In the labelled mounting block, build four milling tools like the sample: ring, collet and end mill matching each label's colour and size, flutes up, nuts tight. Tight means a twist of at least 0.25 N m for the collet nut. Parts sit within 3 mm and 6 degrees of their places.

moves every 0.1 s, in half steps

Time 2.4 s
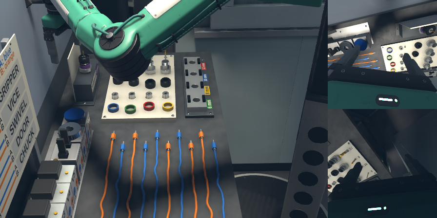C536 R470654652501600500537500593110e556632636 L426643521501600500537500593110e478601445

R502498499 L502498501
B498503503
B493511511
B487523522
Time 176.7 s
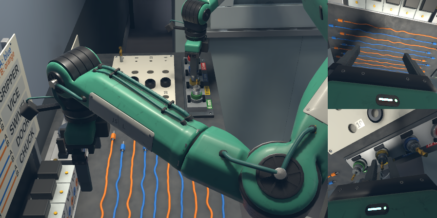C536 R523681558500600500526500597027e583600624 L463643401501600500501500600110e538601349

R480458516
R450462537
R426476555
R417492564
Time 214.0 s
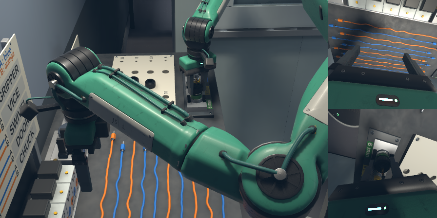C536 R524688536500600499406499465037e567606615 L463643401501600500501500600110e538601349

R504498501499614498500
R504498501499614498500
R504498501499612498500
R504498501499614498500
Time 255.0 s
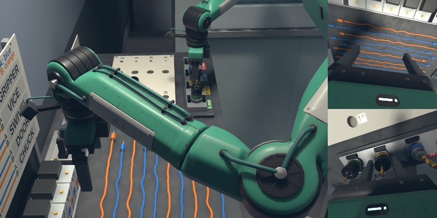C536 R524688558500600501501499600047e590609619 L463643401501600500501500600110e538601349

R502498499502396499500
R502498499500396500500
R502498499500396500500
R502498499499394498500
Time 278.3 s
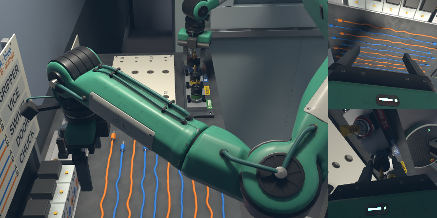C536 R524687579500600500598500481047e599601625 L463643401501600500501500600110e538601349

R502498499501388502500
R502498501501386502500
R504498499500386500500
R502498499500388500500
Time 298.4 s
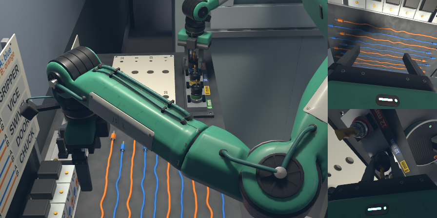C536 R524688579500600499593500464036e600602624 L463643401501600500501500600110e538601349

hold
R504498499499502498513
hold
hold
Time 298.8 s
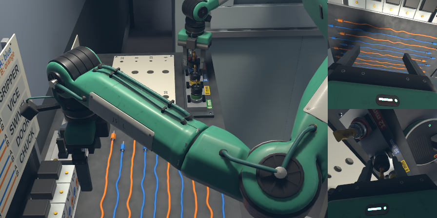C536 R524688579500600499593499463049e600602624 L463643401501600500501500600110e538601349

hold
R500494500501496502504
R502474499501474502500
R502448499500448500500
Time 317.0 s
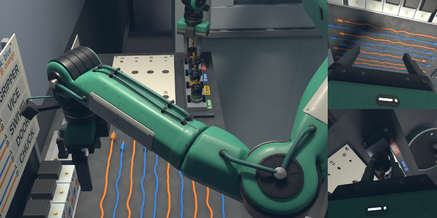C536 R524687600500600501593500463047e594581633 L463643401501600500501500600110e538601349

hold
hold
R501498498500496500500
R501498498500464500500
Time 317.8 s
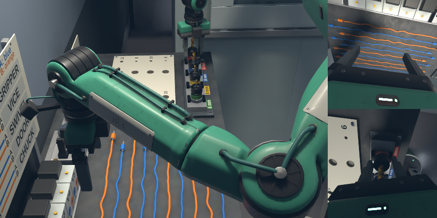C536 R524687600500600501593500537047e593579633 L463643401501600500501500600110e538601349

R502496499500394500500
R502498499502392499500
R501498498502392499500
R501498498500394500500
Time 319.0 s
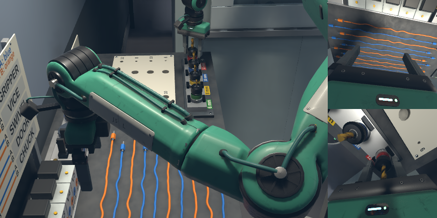C536 R524687600500600501408500539047e591577634 L463643401501600500501500600110e538601349

R502496499500392500500
R502496499500392500500
R502498499502392499500
R502498499502394499500
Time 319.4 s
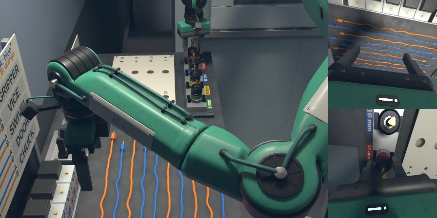C536 R524687600500600501407500462047e590576634 L463643401501600500501500600110e538601349

R502498499500394500500
R502498499500394500500
R502498499500394500500
R501498498500394500500
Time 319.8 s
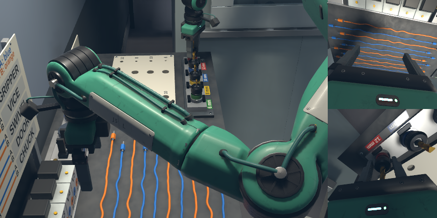C536 R524687600500600500461500408047e590575634 L463643401501600500501500600110e538601349

R502498499502396499500
R502498499502428499500
R503498497500470500500
hold
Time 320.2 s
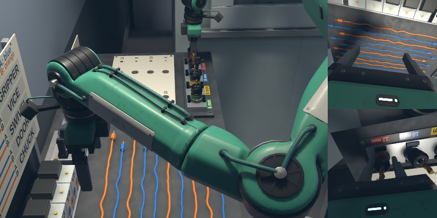C536 R524687600500600501502501400047e589575634 L463643401501600500501500600110e538601349

hold
R502498499500500500478
hold
hold
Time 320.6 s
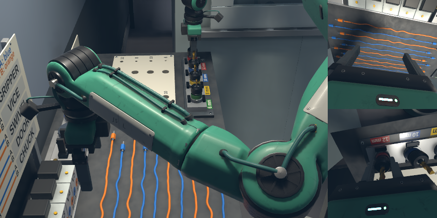C536 R524687600500600501502501400037e589575634 L463643401501600500501500600110e538601349

hold
R502498499500504500500
R502498499501536502500
R502498499501578502500e496500499
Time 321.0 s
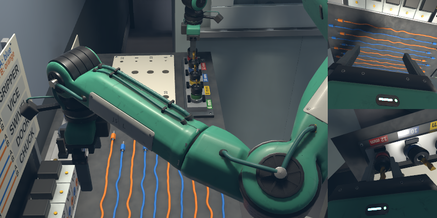C536 R524687600500600500485500401037e590575634 L463643401501600500501500600110e538601349

R502498499500602500500
R502498499500606500500
R502498499500606500500
R502498499500608500500
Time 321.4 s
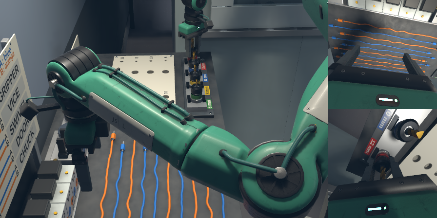C536 R524687600500600500420500440037e590575634 L463643401501600500501500600110e538601349

R502498499502608499500
R504498499502608499500
R504498501500608500500
R504498501500606500500
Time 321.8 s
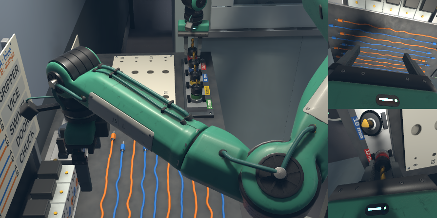C536 R524687600499600500401499515037e590576634 L462643401501600500501500600110e538601349

R506498500500606500500
R506498500500608500500
R506498500499608498500
R506498500499608498500
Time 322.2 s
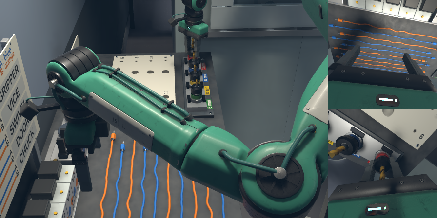C536 R523687600499600500440499580037e591577634 L462643401501600500501500600110e538601349

R508498498499606498500
R508498498499608498500
R508498498499608498500e498506499
R508498498499606498500e496504499
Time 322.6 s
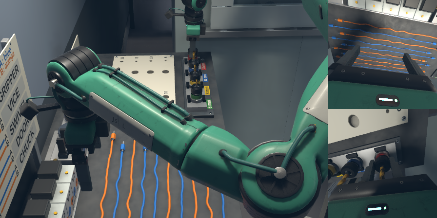C536 R523687600499600501515499599037e592578633 L463643401501600500501500600110e538601349

R508498498499606498500
R507498496499606498500
R507498496498608501500
R507498496498608501500
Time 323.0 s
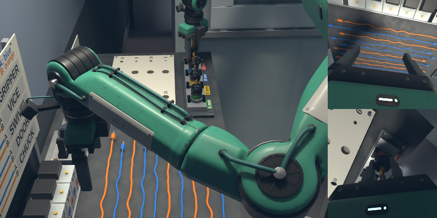C536 R524687600499600501580500560037e593578633 L463643401501600500501500600110e538601349

R505498496498608499500
R505498496498608499500
R505498496500606500500
R505498494500604500500
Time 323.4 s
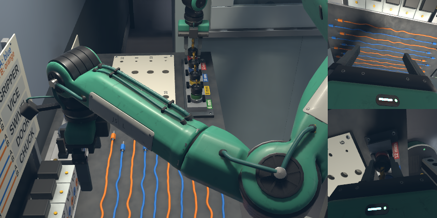C536 R524688600500600501599501485037e594580633 L463643401501600500501500600110e538601349

R503498497498572501500
R503498497498530501500
hold
hold
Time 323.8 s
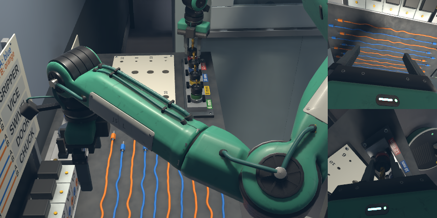C536 R524688600499600501593501464037e594580633 L463643401501600500501500600110e538601349

R503498495499500498510
hold
hold
hold
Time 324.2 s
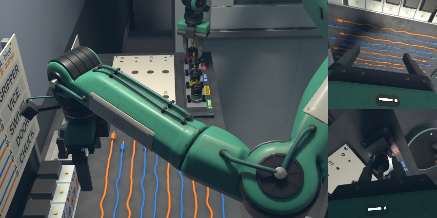C536 R524688600500600501593500463047e594581633 L463643401501600500501500600110e538601349

R502498499501484502500
R502498499500444500500
R502498499500408500500
R502498499502396499500
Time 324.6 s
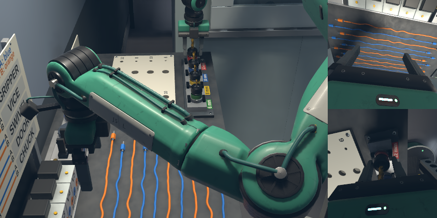C536 R524688600500600501600500509047e594580633 L463643401501600500501500600110e538601349

R502498499502394499500
R502496499500392500500
R504498499500392500500
R502498499502392499500
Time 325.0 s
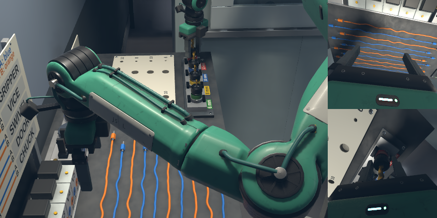C536 R524688600500600501564500577047e593579633 L463643401501600500501500600110e538601349

R501498498502394499500
R501498498500394500500
R502498499499394498500
R502498499502394499500
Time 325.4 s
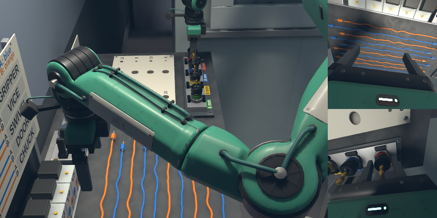C536 R524688600500600500491499600047e592578633 L463643401501600500501500600110e538601349

R503498497502394499500
R503498497500394500500
R502496499500394500500
R502498499502392499500e490494501
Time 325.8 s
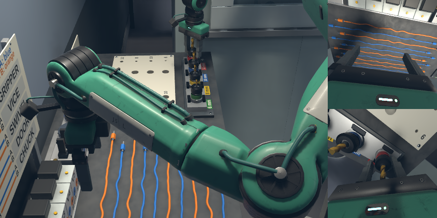C536 R524688600500600500424500565047e591577634 L463643401501600500501500600110e538601349

R501498498502392499500
R501498498500392500500
R502498499500394500500
R502498501502394499500
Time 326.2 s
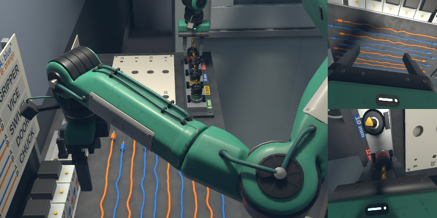C536 R524688600500600500400500491047e590576634 L463643401501600500501500600110e538601349

R502498499502394499500
R501498498500394500500
R501496498500392500500
R502496499502392499500
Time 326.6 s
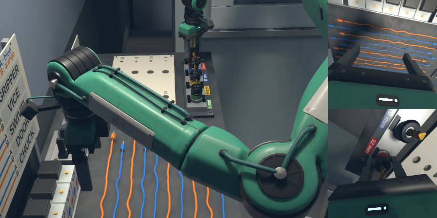C536 R524687600500600500436500423047e590575634 L463643401501600500501500600110e538601349

R504498499502394499500
R504498499500394500500
R502498499500410500500
R502498499500448500500
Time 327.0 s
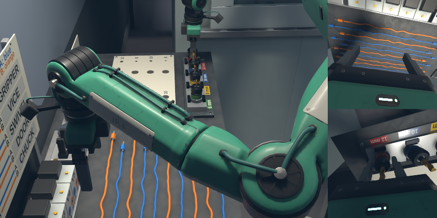C536 R524688600500600501499501400047e589575634 L463643401501600500501500600110e538601349

hold
hold
R501498498500502500478
hold
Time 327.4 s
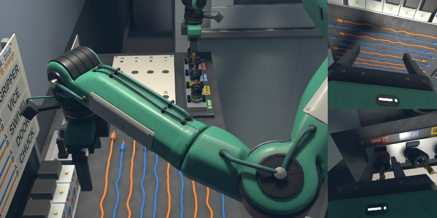C536 R524688600500600501501501400037e589575634 L463643401501600500501500600110e538601349

hold
hold
R502498499500502500500
R502498499500534500500
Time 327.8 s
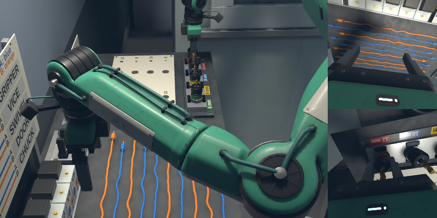C536 R524688600501600500498500400037e589575634 L463643401501600500501500600110e538601349

R502498499501576502500
R502498499501600502500
R502498499500608500500
R502498499500608500500
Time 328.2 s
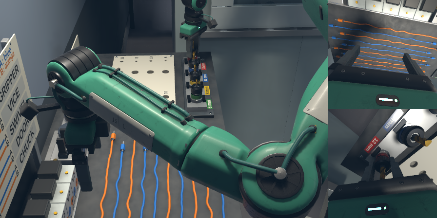C536 R524688600500600500432500426037e590575634 L463643401501600500501500600110e538601349

R502498499500608500500
R502498499500608500500
R502498501500608500500
R504498501502606499500
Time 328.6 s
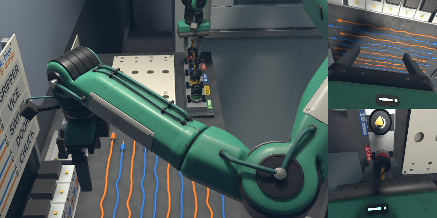C536 R524688600500600500400500496037e590576634 L463643401501600500501500600110e538601349

R504498501502606499500e496502499
R504498501500606500500
R506498500500608500500
R506498500500608500500
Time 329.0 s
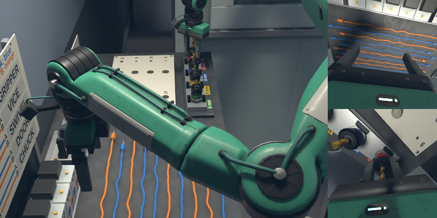C536 R523688600499600501426499568037e591576634 L462643401501600500501500600110e538601349

R506498500499606498500
R506498500499608498500
R508498498499608498500
R508498498499608498500
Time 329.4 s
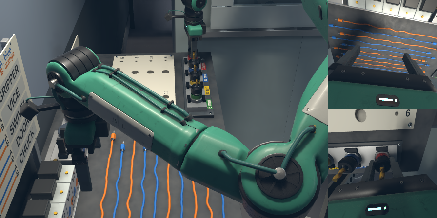C536 R523688600499600501496499600037e591577634 L462643401501600500501500600110e538601349

R508498498499608498500
R508498498499608498500
R507498496500606500500
R507498496500606500500
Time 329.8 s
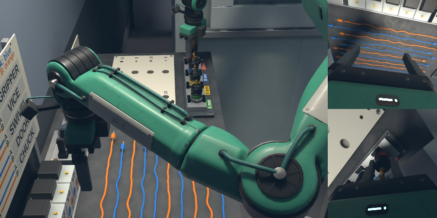C536 R523688600499600502568499573037e592579633 L463643401501600500501500600110e538601349

R507498496498608499500
R505498496498606499500
R505498496498608499500
R505498496498606501500
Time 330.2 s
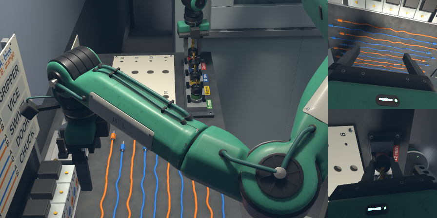C536 R524688600500600501600500504037e594580633 L463643401501600500501500600110e538601349

R505498494498604501500e499506498
R505498494500572500500
R503498495500532500500
hold
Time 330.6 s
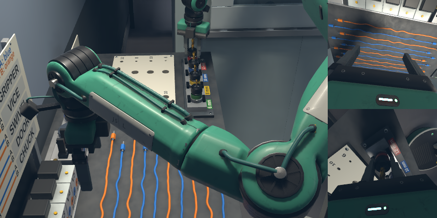C536 R524688600500600501593501463037e594581633 L463643401501600500501500600110e538601349

hold
R503498495498498501510
hold
R503498497500500500500
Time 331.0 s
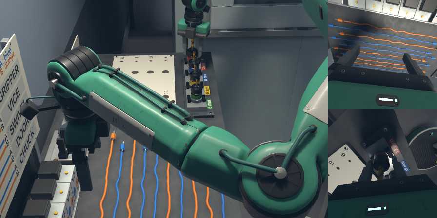C536 R524688600500600501593500463047e594580633 L463643401501600500501500600110e538601349

hold
R502498499500498500500
R502498499500464500500
R502498499500422500500
